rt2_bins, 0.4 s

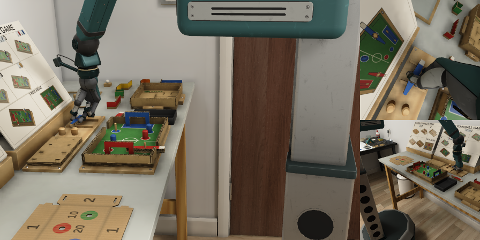R 583 -267 27, 6 60 -80, -7 -80 -60, 0, tips 52 51 114, 20 44 119, 5 40 64. Base. Camera -64 850 463, 27 -90 -33, -96 -28 -2

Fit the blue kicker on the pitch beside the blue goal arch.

0 128 128 141 128 128 130 255 128 128 128 128 128 128 128 128 128 128 128 128
